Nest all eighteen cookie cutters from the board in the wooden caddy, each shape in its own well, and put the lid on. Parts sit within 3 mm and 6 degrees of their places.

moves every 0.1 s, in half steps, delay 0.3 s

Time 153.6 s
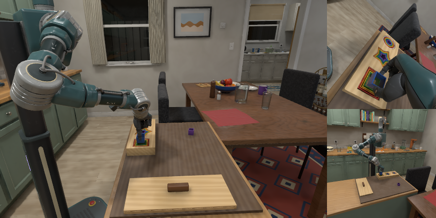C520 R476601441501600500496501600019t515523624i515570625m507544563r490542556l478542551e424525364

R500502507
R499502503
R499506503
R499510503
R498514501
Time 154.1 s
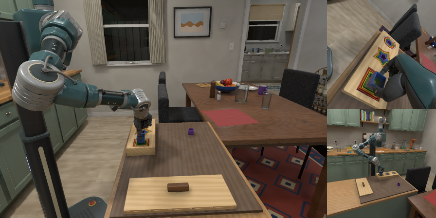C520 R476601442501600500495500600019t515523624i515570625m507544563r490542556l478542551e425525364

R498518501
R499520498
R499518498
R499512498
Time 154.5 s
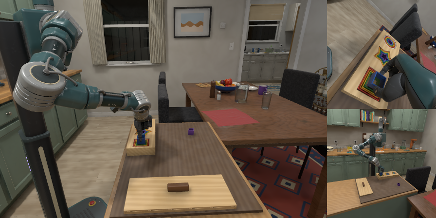C520 R476603442501600500495500600019t515523624i515570625m507544563r490542556l478542551e425526365

hold
hold
hold
R498498504
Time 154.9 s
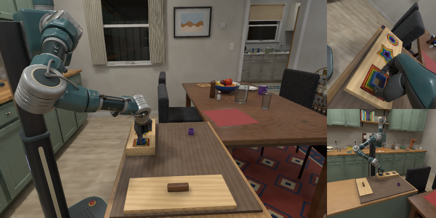C520 R476607441501600500495500600019t515523624i515570625m507544563r490542556l478542551e425528366

R499498505500498500500t500508498i502491498r500501500
Rt500503500i501497500
R499500503t500499500i500501500r500499500
Rt500499500r500499500
R498498501t500498500i499502500
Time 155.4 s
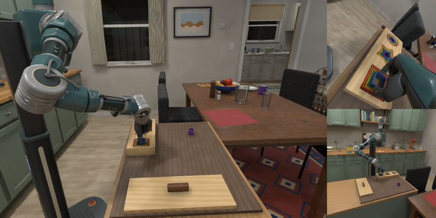C520 R476607442501600500494500600019t515523624i515570626m507544563r490542556l478542551e425528366

R498490501t500498500i500502500
R502484503
R517480513500504500500t501500500m500499503r500499502l500499501
R538480524500506500500m500500506r500499503l501497503
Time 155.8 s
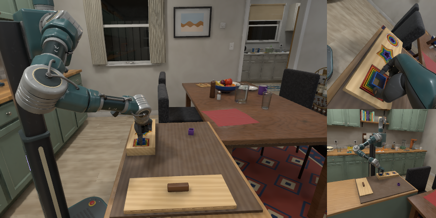C520 R476607441501600500494500600023t515521624i515572626m507544563r490541556l478542551e425528366

R563484539500508500500m500500506r500499507l501498505
R583490553500510500500m500500506l500499503
R600494561500514500500t499500500m499500505l500500502
R608498566500516500500r500500502l500500502
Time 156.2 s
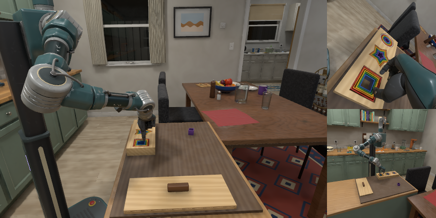C520 R482603445502600500497500600023t515520624i515573626m507544567r490540558l478540553e428528366

R609498568500516500500r500500502
R607500569499514498500m500500502r500500502
R607502569501514497500r500500502l501500502
R606506567501514497500
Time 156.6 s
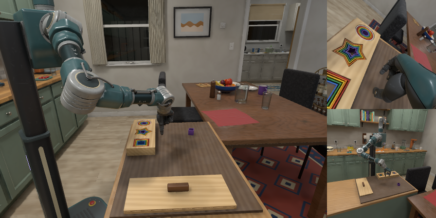C520 R504602457501600500507500600024t515520624i515574626m506544573r490540563l478539556e446533376

R596510561501514497500
R583512553501512497500l500500501
R559510539501508497500
R536506525501506497500
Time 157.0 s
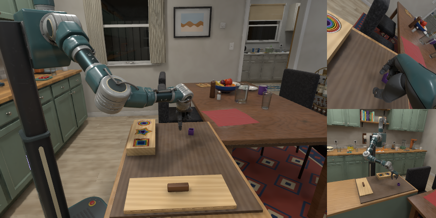C520 R528603471501600499518501598024t515520624i515574626m506543574r490540566l479539559e461540395

R516502511
hold
hold
hold
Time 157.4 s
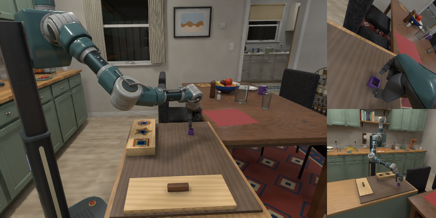C520 R540606478501600499524501597024t515520624i515574626m506543574r490540566l479539559e468543410

hold
hold
R496498498
hold
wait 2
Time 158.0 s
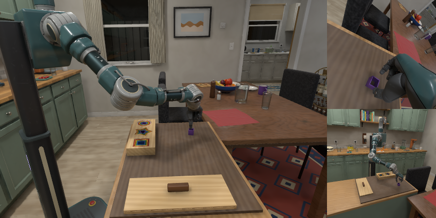C520 R540606478502600499524500597024t515520624i515574626m506543574r490540566l479539559e468544411

R498514501
R498528501
R497530502500502500500
R497524502t500503500i500496500
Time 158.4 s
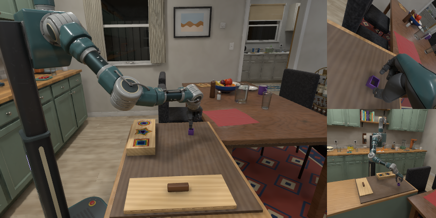C520 R540606478502600499524500597024t515520624i515574626m506543574r490540566l479539559e468544410

R497514499500500500500t500508500i500490500
Rt500512500i500487500
Rt500510500i500493499
Rt501500500i500496499
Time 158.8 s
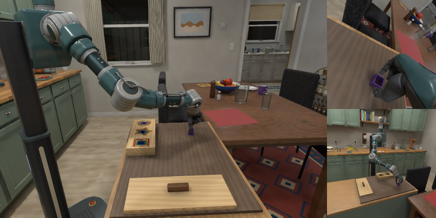C520 R540612478501600499525500597021t515522624i515572626m506543574r490540566l479539559e468546413

Rt501504498i501492497m500500499r500500499
Rt501508497i502487497m500500497r500500497l500500497
Rt501513497i502488497l501500497
R497496502t501513497m500500497r500500497
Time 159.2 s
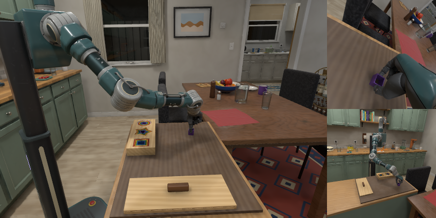C520 R540612478501600499525500597014t515526625i515566626m506544575r490540566l479539559e468546414

R497486502m500500497r500500497l501501498
R497472499m500500497l501501498
R497456499m500500497r500500497l500500498
R493450497m500500497r500500497l500500498
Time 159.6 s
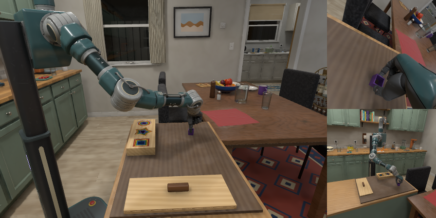C520 R540612478501600499525500597013t515526624i515564626m506544571r490540563l479539556e468546414

R478456487500498500500
R458468476500494500500m500500497r500501498l500501498
R431478460500490500500
R411484449500488500500m500500497r500501498l500501498
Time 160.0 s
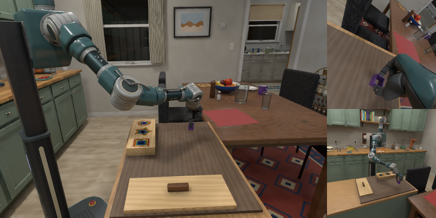C520 R539603478502600499525500597013t515526624i515564626m506544568r490540559l479540554e468543410

R396490439501488502500
R388494434501486502500
R387498433500486500500m500501498r499502499l500501499
R388500434498486501500
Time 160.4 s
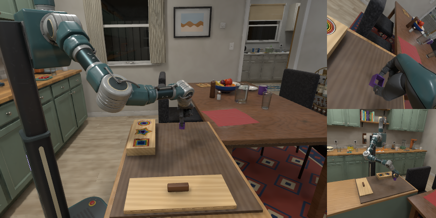C520 R524599469502600499517500598013t515526624i515564626m506544565r490541557l478541552e462539395

R386502435499486503500
R388506434499484503500
R397508438498486501500
R412508448498488501500
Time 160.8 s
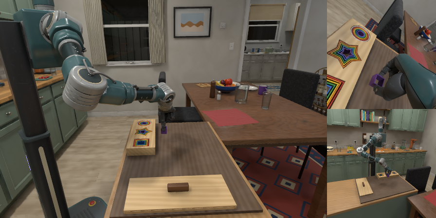C520 R500599455502600500507500600014t515526624i515564626m506545562r490542556l478542551e448530376

R436508464500492500500e436494480
R459506478500494500500e449510493
R479504489e471512499
hold
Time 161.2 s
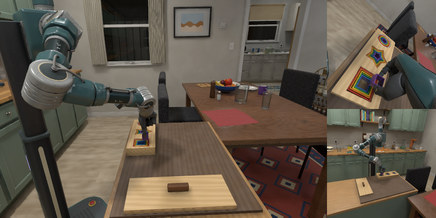C520 R480600443502600500497500600014t515526624i515564626m506545562r490542556l478542551e430525365

hold
hold
hold
hold
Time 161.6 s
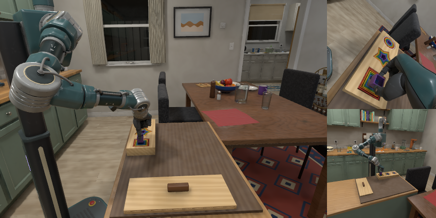C520 R476601441502600500495500600014t515526624i515564626m506545562r490542556l478542551e423526364

R499500503
hold
R499500503
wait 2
R499502505498502501500
R500504507
R500506507
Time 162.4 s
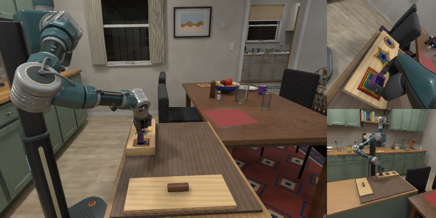C520 R476601441502600500495500600014t515526624i515564626m506545562r490542556l478542551e423527364

R499512503
R498518501
R498522501
R500522504
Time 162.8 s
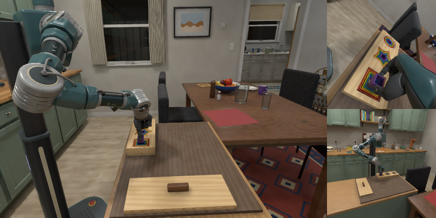C520 R476602442501600499496501600014t515526624i515564626m506545562r490542556l478542551e424527365

R504518507
R503512505
R499504503
hold
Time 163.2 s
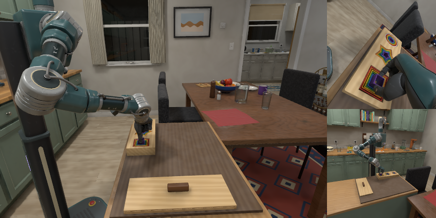C520 R476607442501600499496501600014t515526624i515564626m506545562r490542556l478542551e424529366

hold
R497498499
Rt500510498i501492498
R497500499500498500500t500503499i500497499
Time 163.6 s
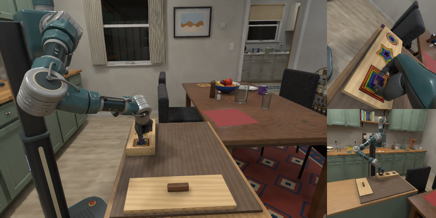C520 R477608442501600499496501600014t515526624i515564626m506545562r490542556l478542551e425530367

Rt500499500i500501500
Rt500498500i500501500
R498498501t501500500
R498488501t500499500
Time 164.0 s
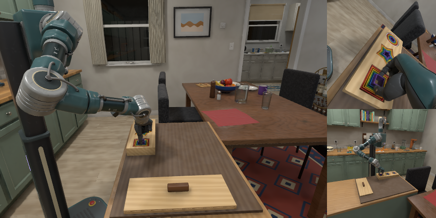C520 R476608442501600499495501600015t515526624i515565626m506545562r490542556l478542551e424530366

R502478499t500496500i500504500
R510476485t500495500i500507500m500499505r500500503l500498504
R517480466t500497500i500505500m500498507r500499504l500499503
R530486442t500501500m500499508r500498507l501498506
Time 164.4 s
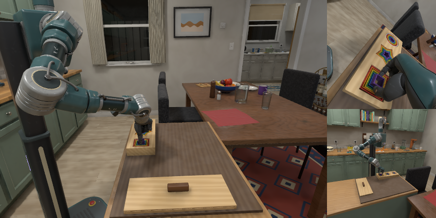C520 R476606442501600499495501600017t515524624i515566626m506545562r490542556l478542551e424529366

R541490421m500500506r500499504e478508502
R550494409m500500505r500500504l500500503e483516506
R552498403m500500502r500500502l500500502e502506503
R554500400m500500502r500500502e519496500
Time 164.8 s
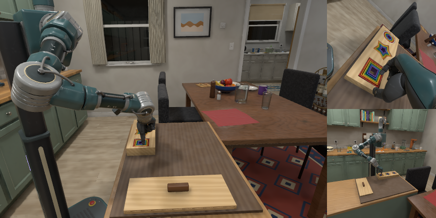C520 R481602432501600499495501600022t515521624i515572626m506543570r490541561l478540555e423526364

R556500399r500500502e529494501
R557500400r500500502l501500501e538494505
R555500401e545496508
R555504401r500499501e552496513
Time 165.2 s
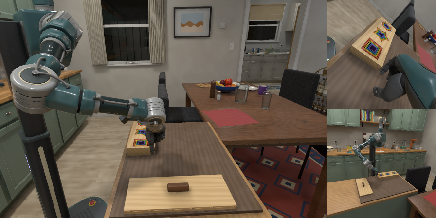C520 R493602411501600500495500600021t515522624i515572626m507543573r490541564l478540558e422528365

R553506402l500499501e564496517
R548508410e570496523
R541508424e570496528
R530506445
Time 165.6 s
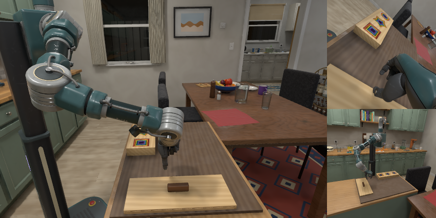C520 R505602389501600500495500600021t515522624i515572626m507543574r490540566l479540559e431527366

R519502465
R507500484
hold
hold
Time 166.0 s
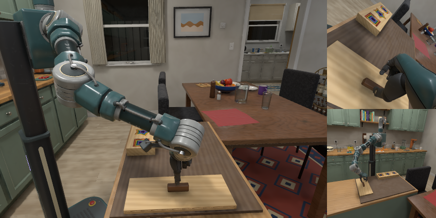C520 R513604373501600500495500600021t515522624i515572626m507543574r490540566l478539560e444526371

hold
hold
hold
hold
R495498503
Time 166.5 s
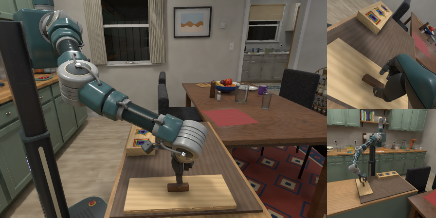C520 R514604372501600499495501600021t515522624i515572626m507543574r490540566l478539560e447526372

hold
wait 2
R499516503
R500534504502500499500
R500536504
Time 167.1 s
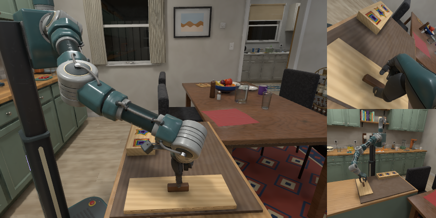C520 R514604372501600499495501600021t515522624i515572626m507543574r490540566l478539560e446526372

R499528503t500503500i500495500
R497514502t500505500i500493500
Rt500505500
Rt500505500i500493500
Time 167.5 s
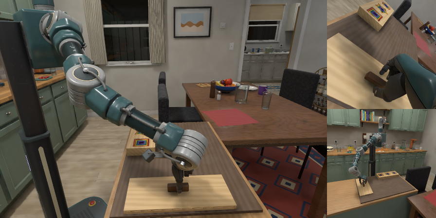C520 R514611372501600500495500600021t515522624i515572626m507543574r490540566l478539560e450529376

Rt500504500i500493500
Rt500504500i501493500
Rt500504500i501496499
Rt500505500i500499499
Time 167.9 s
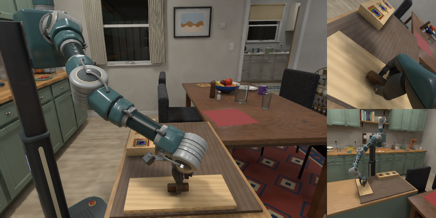C520 R514612372501600500495500600011t515528624i515563626m507543574r490540566l478539560e451530377

Rt500506498i501491497r500500499
Rt501516494i503480493m500500498r500500497l501501498
Rt503525490i506471488m500500497
R498488504t503527489i506471487m500500497r500500497l501501497
R496476505t503528489m500500497r500500497
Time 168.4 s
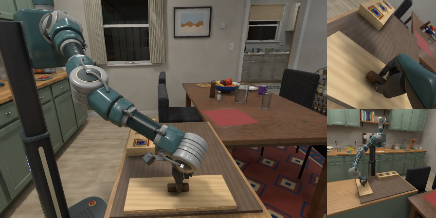C520 R514612372501600500495500600006t515531625i515561626m507543574r490540566l478539560e451530377

R497464502m500500497r500500497l500500498
R497456502m500500497r500500497l500500498
R497450502m500500497r500500497l500500498
R494452506500502500500
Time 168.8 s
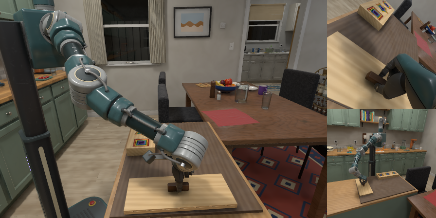C520 R514610372501600500495500600005t515531624i516558626m507544571r490540563l479540557e450529376

R491462520500508500500m500500497r500501497l500501498e479484477
R487472536500516500500
R480480556500526500500
R476484576500534500500m500501498r500501498l500501498
